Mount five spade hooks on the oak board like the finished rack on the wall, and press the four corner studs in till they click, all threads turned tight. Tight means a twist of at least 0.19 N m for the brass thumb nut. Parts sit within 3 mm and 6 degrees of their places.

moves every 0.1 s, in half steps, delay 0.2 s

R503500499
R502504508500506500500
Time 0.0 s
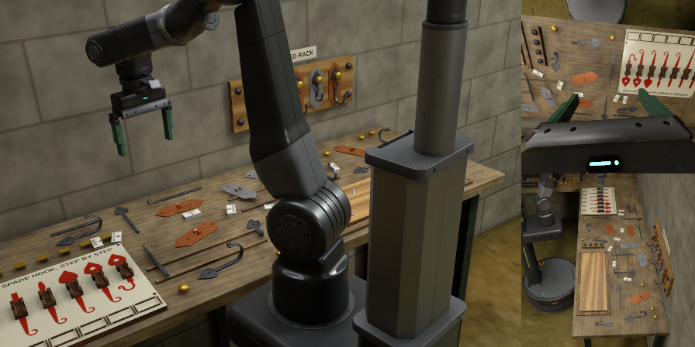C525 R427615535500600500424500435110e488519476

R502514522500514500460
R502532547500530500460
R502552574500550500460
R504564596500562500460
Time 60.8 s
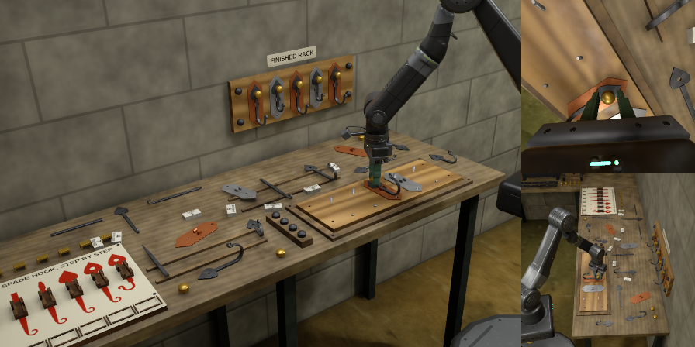C525 R573685614500600500497500600032e614547589

R503498499500384500500
R503498499500380500500
R503498499500380500500
R503498499500380500500
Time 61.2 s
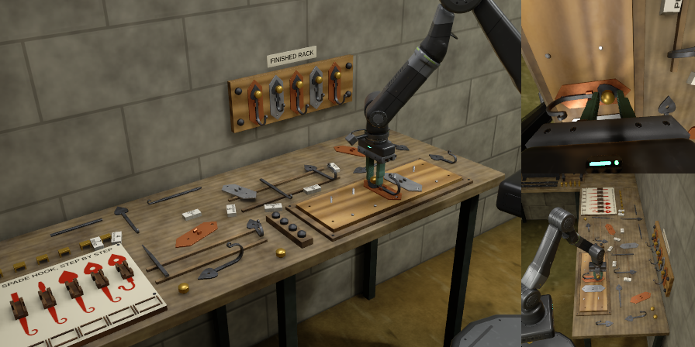C525 R573685614500600500434499575032e614547589

R502498501500380500500
R502498501500380500500
R503498499500382500500
R503498499500382500500
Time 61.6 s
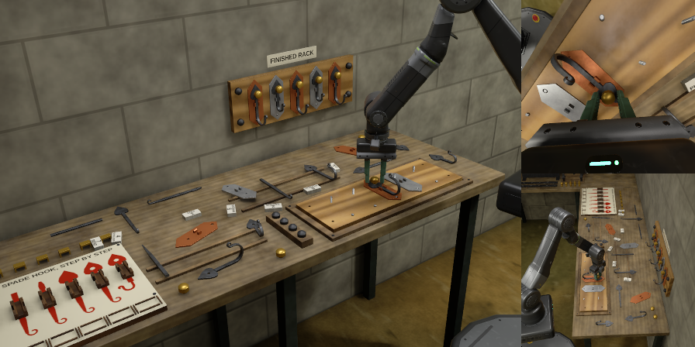C525 R573685614500600500400500495032e614547589

R503498499500380500500
R503498499502380501500
R503498499502380501500
R503498499500380500500
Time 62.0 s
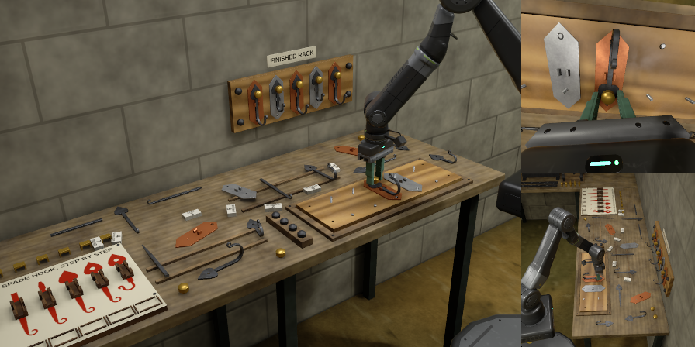C525 R573685614500600500441500419032e614546589

R502498501500380500500
R502498501500380500500
R503498499502380501500
R503498499502380501500
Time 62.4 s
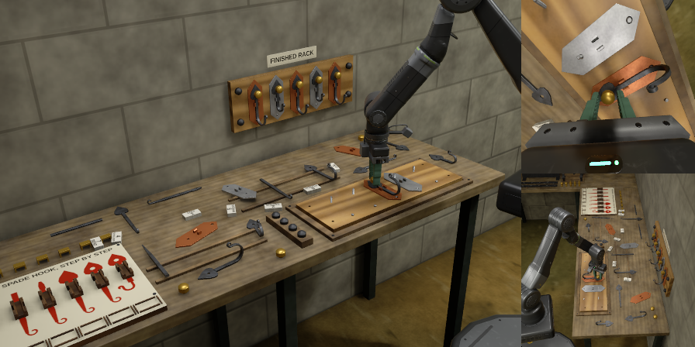C525 R573685614499600500527500404032e614546589

R503498499500380500500
R502498501500380500500
R504500502502380501500
R504498500502380501500
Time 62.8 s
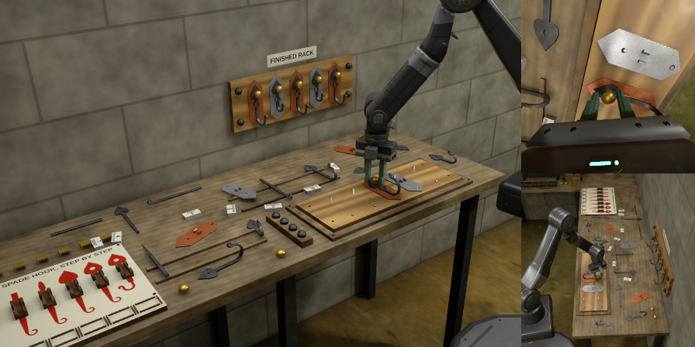C525 R573685613500600500592500461032e614547589

R503498499500380500500
R503498499500380500500
R503498499502382501500
R503498499502390501489
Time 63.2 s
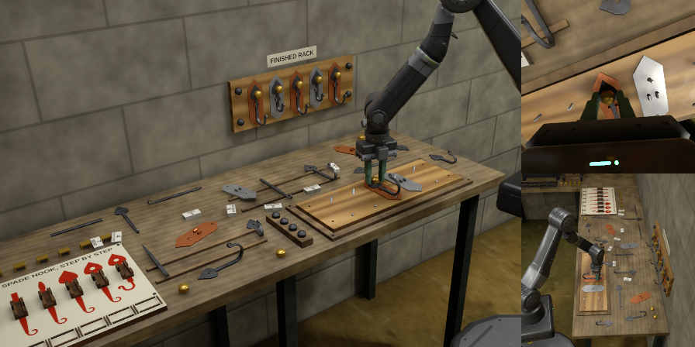C525 R573685614500600500588500548032e614547589

R503498499500430500500
R502498501500474500500
hold
hold
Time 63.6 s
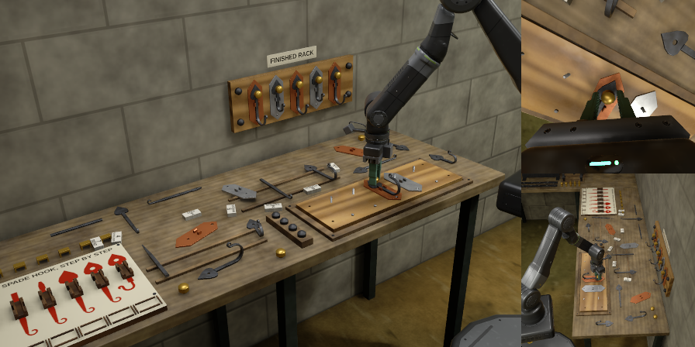C525 R573685614500600500542500591028e614546589

hold
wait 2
R502498501500550500500
R502500501500600500500
R503500499500618500500
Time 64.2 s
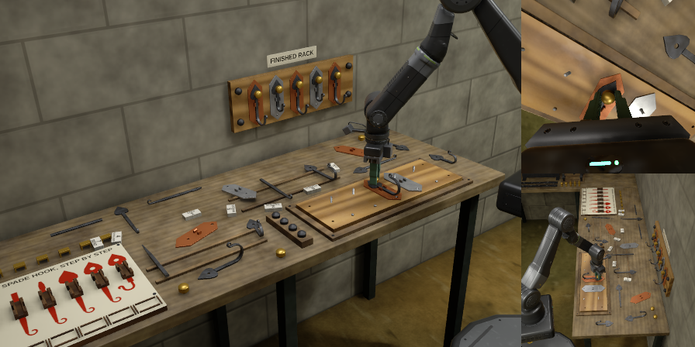C525 R573685614500600500554500584024e614547589

R503500499500618500500
R503500499500620500500
R503500499499620502500
R503500499499620502500
